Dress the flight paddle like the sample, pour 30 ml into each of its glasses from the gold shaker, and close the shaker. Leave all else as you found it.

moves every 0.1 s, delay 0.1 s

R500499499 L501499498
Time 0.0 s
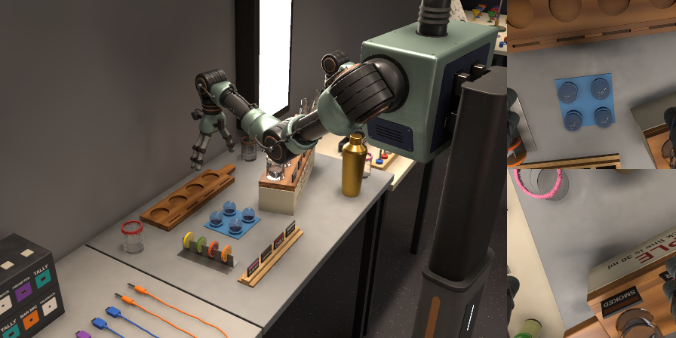C528 R566696688500600500433500426126t500425646i512574647m488574647e621665636 L469689619500600500567500574126t500575645i512426647m488426647e520647560

R500496499 L501496499
R500489499e498490501 L500490499e498489501
R501480499e499482500 L500481499e498480501
R501474498e498476501 L500474498e498475501
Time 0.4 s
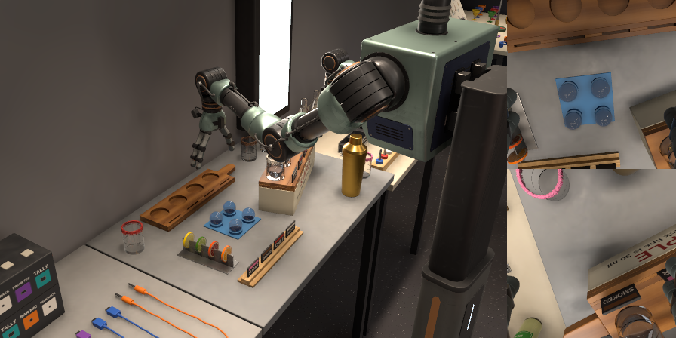C528 R566692688500600500433500426126t500425646i512574647m488574647e621661636 L469685620500600500567500574126t500575645i512426647m488426647e520644560

R501473498e498477501 L501472498e498475501
R500475498e497478501 L501475498e498476501
R500477499e498478501 L501478499e498477501
R500482499e498479499 L501482499e499478500
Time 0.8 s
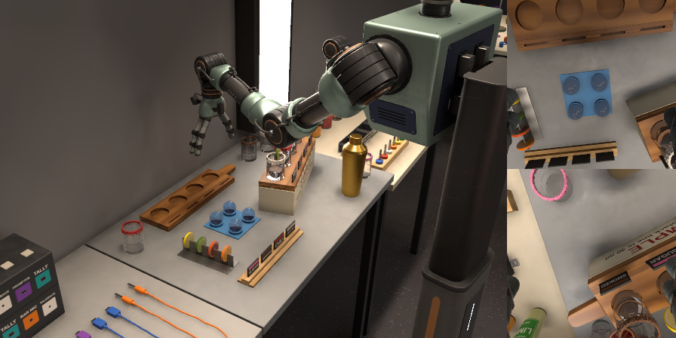C528 R566682687500600500433500426126t500425646i512574647m488574647e621652637 L469675619500600500567500574126t500575645i512426647m488426647e520635561

R501489499e499483498 L500489499e499482499
R501496498
hold
L501499498
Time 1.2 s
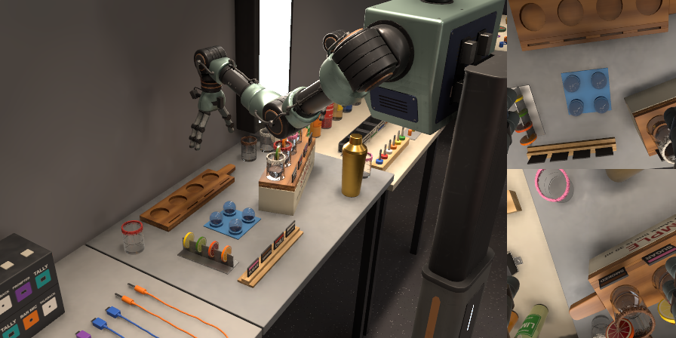C528 R566679687500600500433500426126t500425646i512574647m488574647e621647636 L469672619500600500567500574126t500575645i512426647m488426647e520630560

hold
Lt500499500i500501500m500501500
L502502493500502500500t500491500i500509500m500509500
L504506485501506500500t500488500i500512500m500512500
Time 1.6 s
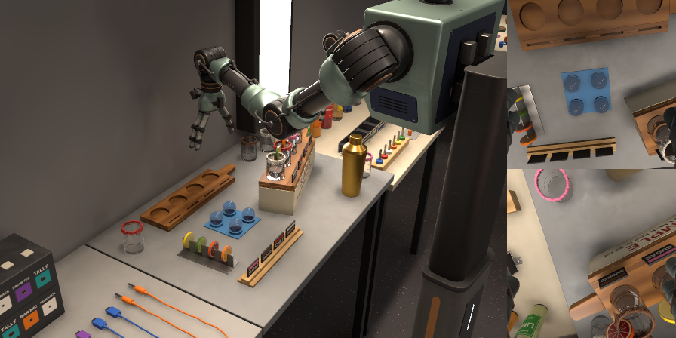C528 R566679688500600500433500426126t500425646i512574647m488574647e621648636 L469672619500600500567500574126t500574646i512427647m488427647e520630560

L505510478501509501500t500489500i500511500m500511500
L506511476501510501500t500492500i500511500m500511500
L506512475500511500500t500493500i500511500m500511500
L506512476500511500500t500494500i500511500m500511500
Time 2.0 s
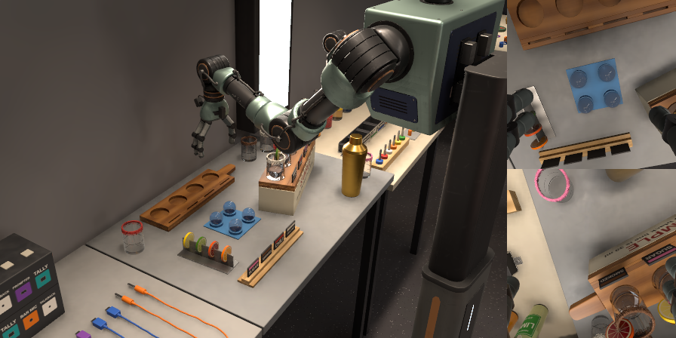C528 R566679687500600500433500426126t500425646i512574647m488574647e621648636 L471677611499600501576500565101t500560646i512442647m488442647e524638555

L507513477500511500500t500494500i500511500m500511500
L507513477501511501500t500494500i500511500m500511500
L507512477501510501500t500493500i500511500m500511500
L507512476500510501500t500492500i500511500m500511500
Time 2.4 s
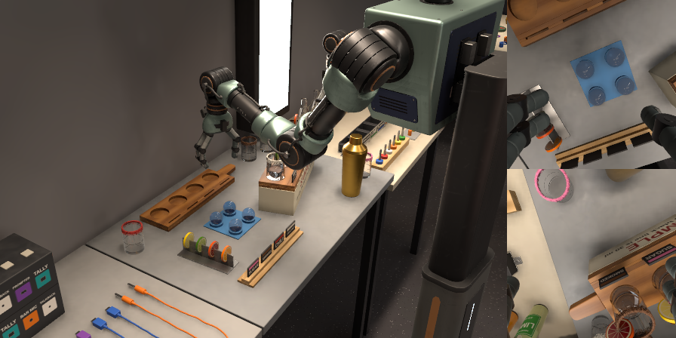C528 R566679688500600500433500426126t500425646i512574647m488574647e621648636 L474683601498600502587500550077t500552646i512457647m488457647e530646545

L508511477500511500500t500491500i500512500m500512500
L508511477500511500500t500491500i500512500m500512500
L508512476500511501500t500491500i500512500m500512500
L508513477500511501500t500490500i500513500m500513500
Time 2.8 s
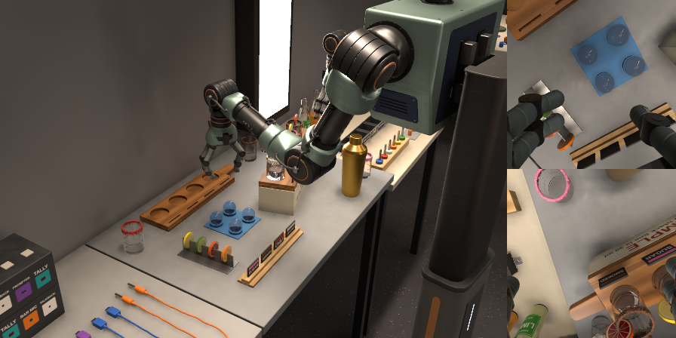C528 R566679687500600500433500426126t500425646i512574647m488574647e621648636 L477688591498600503593501536053t500541646i512471647m488471647e535652537

L508512477500511501500t500488500i500512500m500512500
L508511477500511501500t500488500i500506500m500506500
L509512477499511501500t500487499i500504499m500504499
L509512478499511500500t500493499
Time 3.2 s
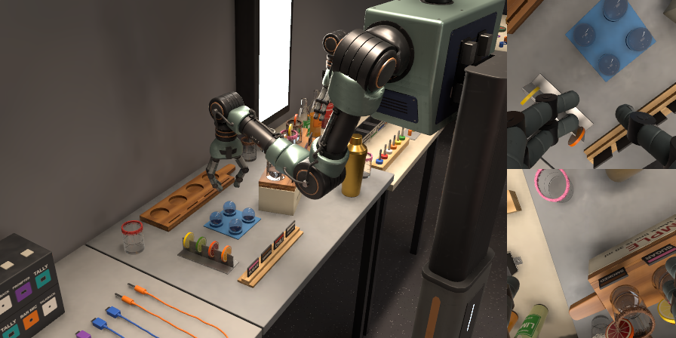C528 R566679687500600500433500426126t500425646i512574647m488574647e621648636 L480693583497600503598502522030t500529646i512481647m488481647e538655531

L509512477500511500500t500489496i500510497m500510497
L509512477500511501500t500496500i500501500m500501500
L510512478500511501500t500497501
L509512478499511501500t500501501i500499501m500499501
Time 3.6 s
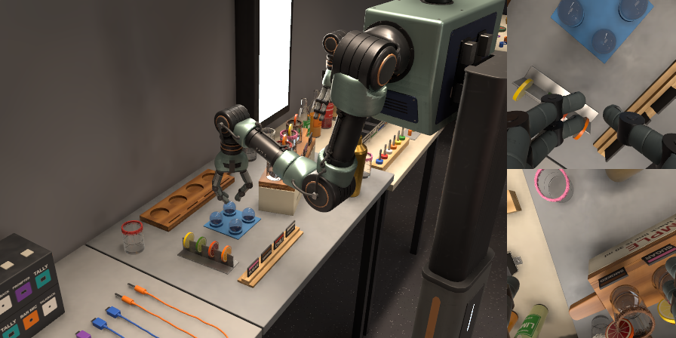C528 R566679687500600500433500426126t500425646i512574647m488574647e621648636 L484699573496600503600504504017t500519645i512485646m488485646e544658519

L509512477499511501500t500488495i500509497m500509497
L510512478500511501500t500499500i500499500m500499500
L510512478500511501500
L510512478500511501500i500494502m500494502
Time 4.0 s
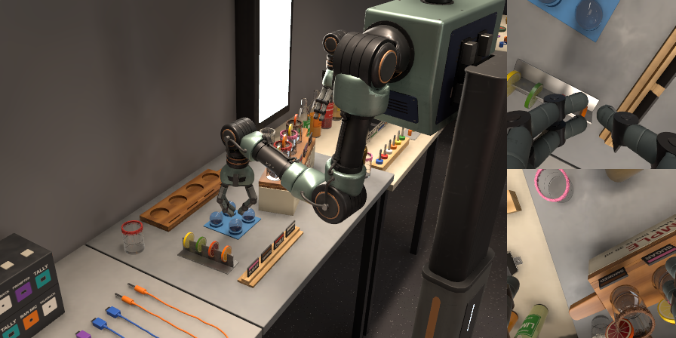C528 R566679687500600500433500426126t500425646i512574647m488574647e621648636 L488705564495600503599505487013t500516644i512486646m488486646e549660509

L509512478500511501500
L510512477500511500500
L510512478499510500500
L510512478500510501500
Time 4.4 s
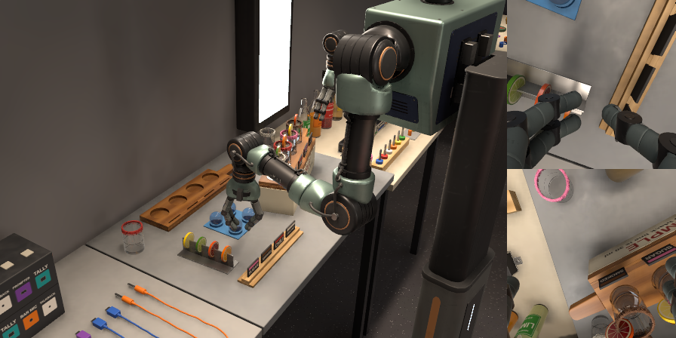C528 R566679687500600500433500426126t500425646i512574647m488574647e621648636 L492710555495600503596506472018t500518645i512483647m488483647e552659498

L510512478500511501500
L511512478500511501500
L511512478500511501500
L511512478500511501500
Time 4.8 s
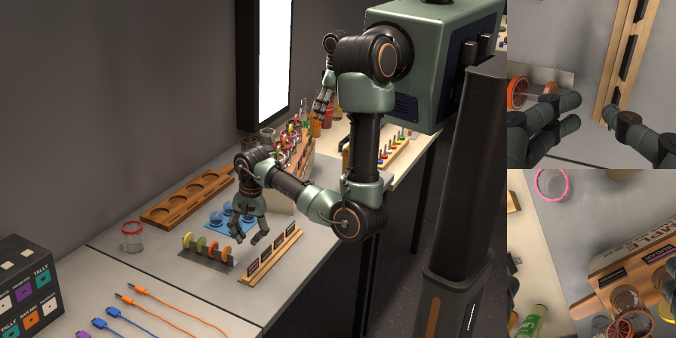C528 R566679687500600500433500426126t500425646i512574647m488574647e621648636 L496715546494600504590507457018t500518645i512483647m488483647e556657487

L509511481500509501500
L507509484499507501500
L505506490499505500500
L503502495
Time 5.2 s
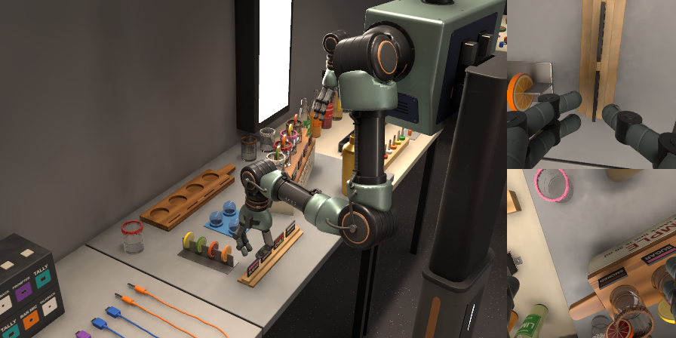C528 R566679687500600500433500426126t500425646i512574647m488574647e621648636 L499719540493600504585508448018t500518645i512483647m488483647e558655481

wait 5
L501499499
hold
L501499499
hold
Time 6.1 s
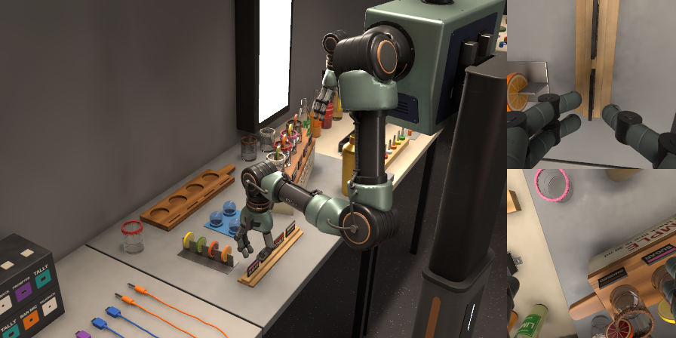C528 R566679687500600500433500426126t500425646i512574647m488574647e621648636 L499719540494600504584507447018t500518645i512483647m488483647e558655480

hold
L499508499
L498517500501499500500
L499522500
L500521500
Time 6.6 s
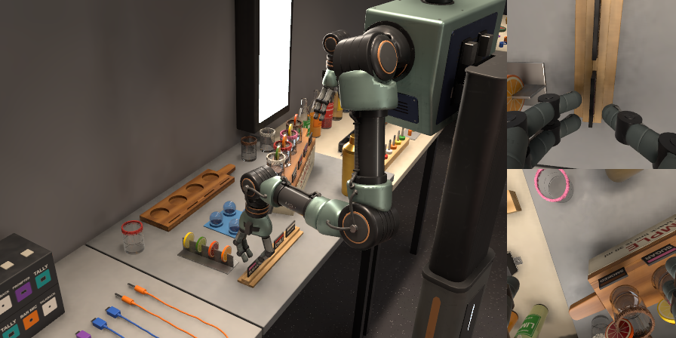C528 R566679687500600500433500426126t500425646i512574647m488574647e621648636 L499724540494600504585508448018t500518645i512483647m488483647e558655481

L500516499
L501510500
hold
hold
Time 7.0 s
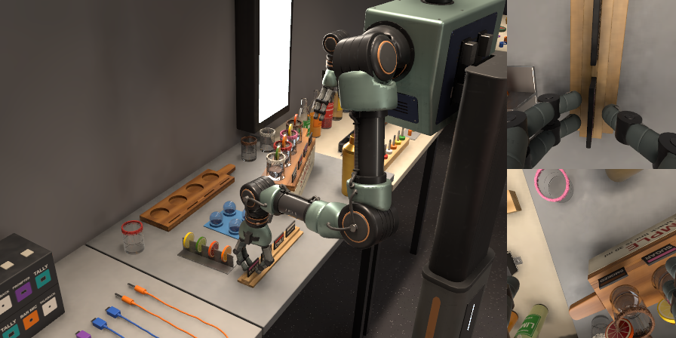C528 R566679687500600500433500426126t500425646i512574647m488574647e621648636 L499730540494600504585508448018t500518645i512483647m488483647e559656483

L500499499
hold
Lt500497500i500504500m500504500
Lt500496500i500505500m500505500
Lt500496500i500505500m500505500
Lt500496500i500505500m500505500
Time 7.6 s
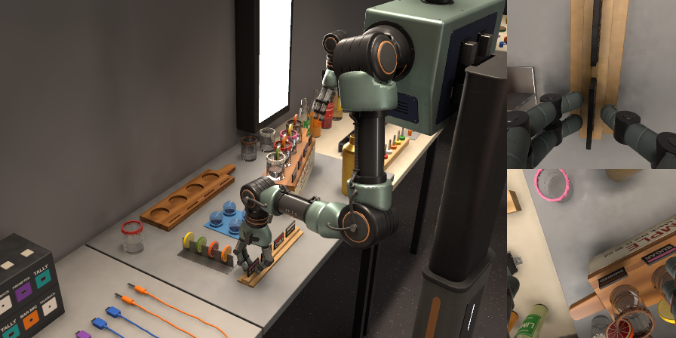C528 R566679687500600500433500426126t500425646i512574647m488574647e621648636 L499730540494600504585508448012t500515645i512487647m488487647e558656483

Lt500496500i500505500m500505500
Lt500496501i500506500m500506500
Lt500496501i500506500m500506500
Lt500498500
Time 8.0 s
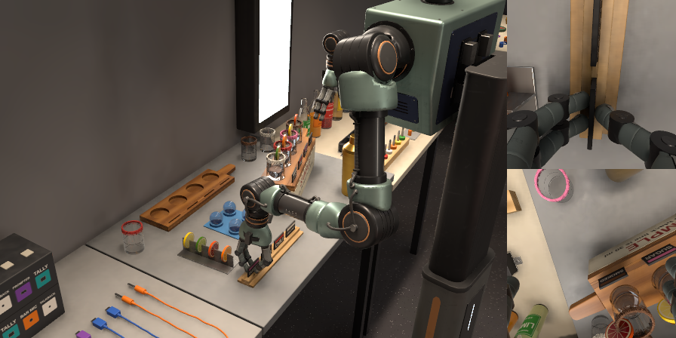C528 R566679687500600500433500426126t500425646i512574647m488574647e621648636 L499730540494600504585508448002t500511646i512492647m488492647e558656483

Lt500497498i500503498m500503498
Lt500493496i500505497m500505497
Li500504497
Lt500492497i500505498m500505498
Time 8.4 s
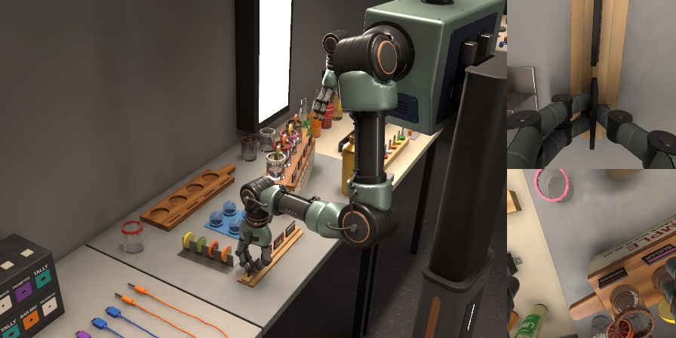C528 R566679687500600500433500426126t500425646i512574647m488574647e621648636 L499730540494600504585508448000t500510645i512493647m488493647e558656483

Lt500493497
hold
Li500506498
L501498499
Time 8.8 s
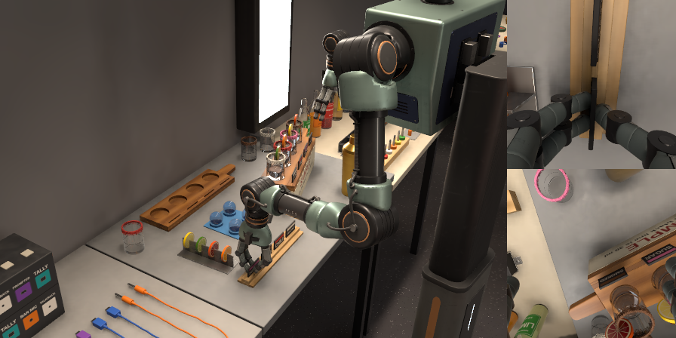C528 R566679687500600500433500426126t500425646i512574647m488574647e621648636 L499730540494600504585508448000t500510645i512493647m488493647e559656483

L501492499
L500483500
L496474503
L490468507499499501500
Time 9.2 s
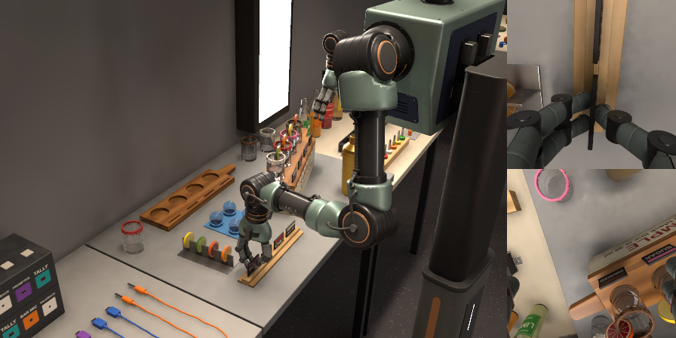C528 R566679687500600500433500426126t500425646i512574647m488574647e621648636 L498724540494600505585508448000t500510645i512493647m488493647e558656482

L478469515498498501500
L469473523498497501500
L462478528498497501500
L460483529498497501500
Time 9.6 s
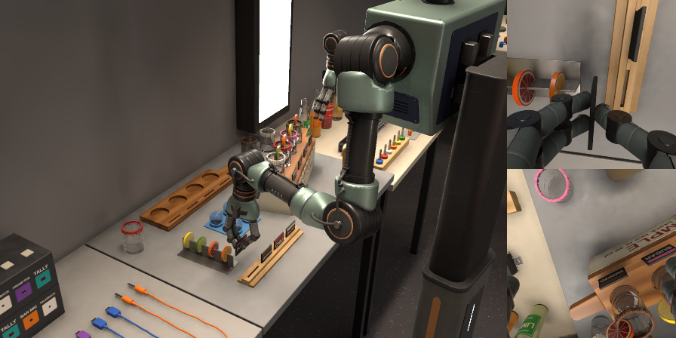C528 R566679687500600500433500426126t500425646i512574647m488574647e621648636 L486713549492600502587508451000t500510645i512493647m488493647e547658492

L460489528498497501500
L460492529499497501500
L463496529499497501500
L467499527499497502500
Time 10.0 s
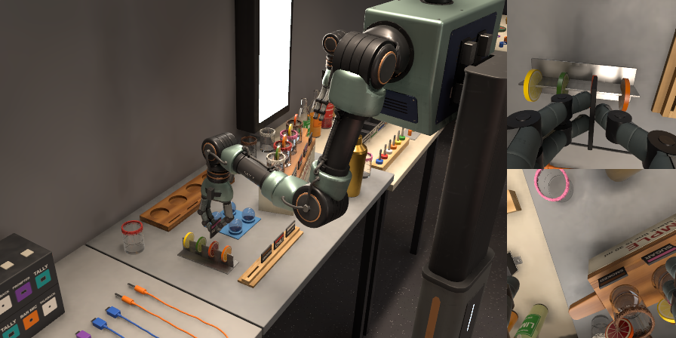C528 R566679687500600500433500426126t500425646i512574647m488574647e621648636 L471710560491600499588507454000t500510645i512493647m488493647e536658505

L476501522499497501500
L483501515
L492500507500499501500
hold
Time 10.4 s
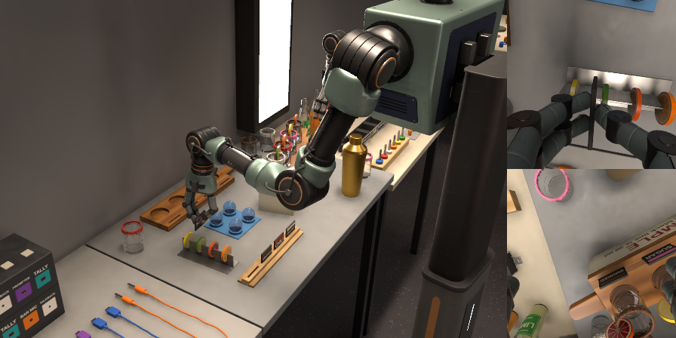C528 R566679688500600500433500426126t500425646i512574647m488574647e621648636 L461711568491600497590507457000t500510645i512493647m488493647e527655517

hold
hold
hold
B507495494
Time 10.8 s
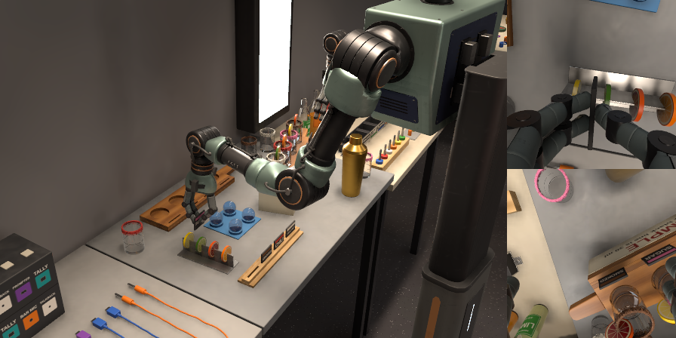C528 R566679687500600500433500426126t500425646i512574647m488574647e621648636 L461710568490599497590508457000t500510645i512493647m488493647e527655518

B518485485
B531475475
B539467467
B544464463
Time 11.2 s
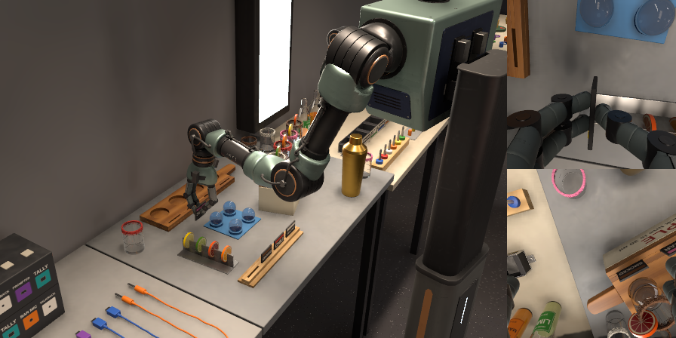C528 R574678702500600501428501430126t500425646i512574647m488574647e625647649 L461710590490599499587508451000t500510645i512493647m488493647e524655537

B543464464
B539468467
B529476475
B516487485
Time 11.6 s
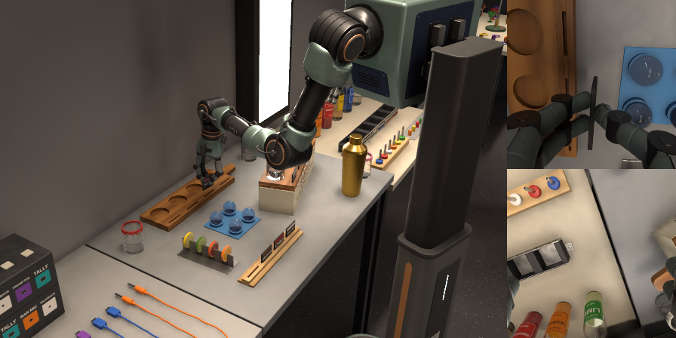C528 R586680727500600500422500437126t500425646i512574647m488574647e631648664 L464711625490599498582508444000t500510645i512493647m488493647e522655561

hold
hold
hold
hold
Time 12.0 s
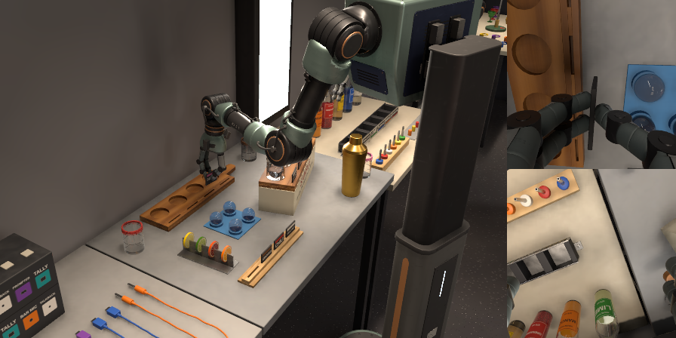C528 R588678727500600501421500438126t500425646i512574647m488574647e634648668 L465710628489599499582508443000t500510645i512493647m488493647e522655567

hold
hold
hold
hold
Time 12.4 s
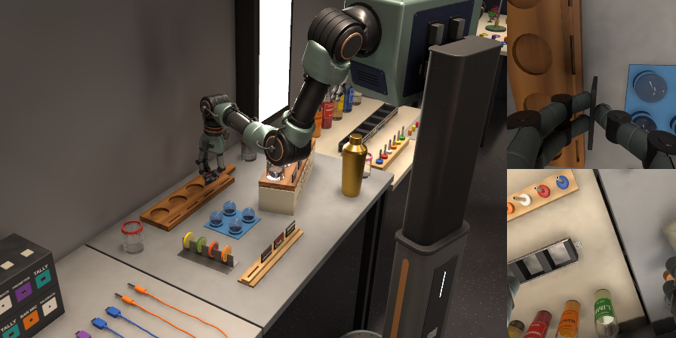C528 R588679729500600500421500438126t500425646i512574647m488574647e633648669 L465711630490599499582508443000t500510645i512493647m488493647e521655568

hold
hold
L497504505499499500500
L494510514498499501500
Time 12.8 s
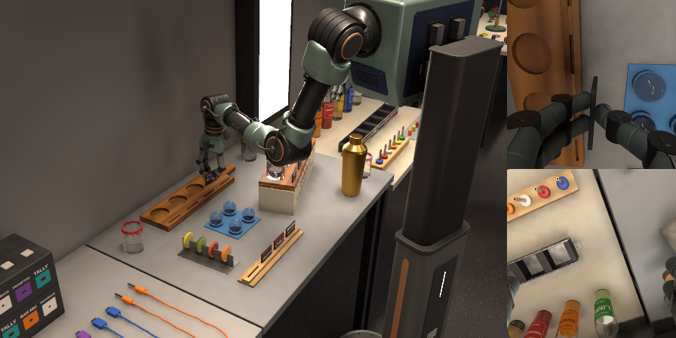C528 R588679728500600501421500438126t500425646i512574647m488574647e634648669 L465711629490599499582508443000t500510645i512493647m488493647e522655568

L492515521498498502500
L490519522497497502500
L492521517
L495521510499499501500
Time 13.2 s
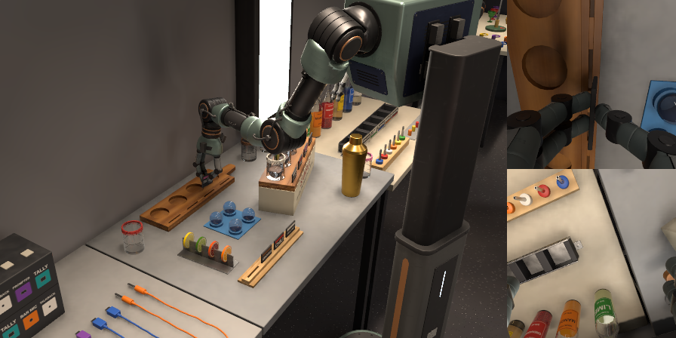C528 R588679729500600500421500438126t500425646i512574647m488574647e634648669 L460719638488599494583507445000t500510645i512493647m488493647e518650580

L499518504
L500511501
hold
L500501499
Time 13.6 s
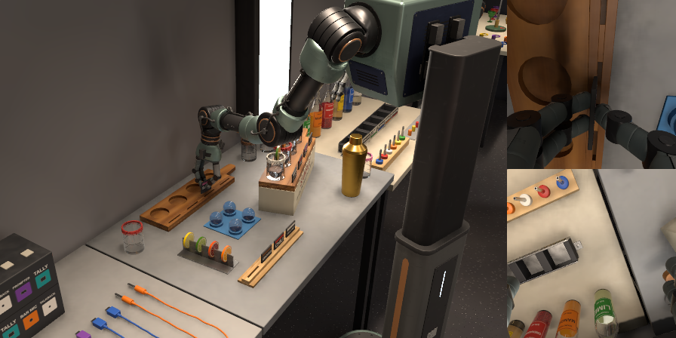C528 R588679728500600500421500438126t500425646i512574647m488574647e634648669 L460725640487599494584507446000t500510645i512493647m488493647e517648583

hold
hold
L500498500500499500500
L500498501499498499500
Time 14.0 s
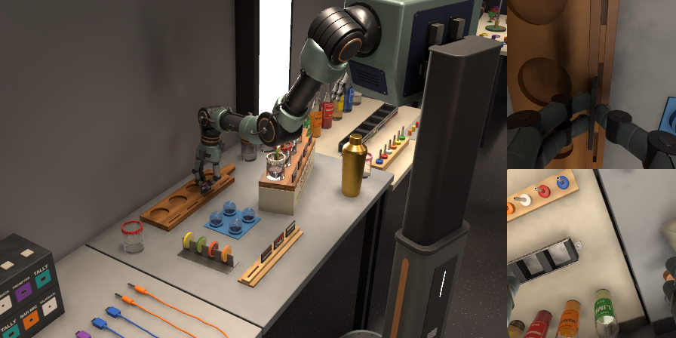C528 R588679729500600500421500438126t500425646i512574647m488574647e634648669 L459725640487599494584507446000t500510645i512493647m488493647e517648584

L501500500
L503503498
L503505497
L503504498
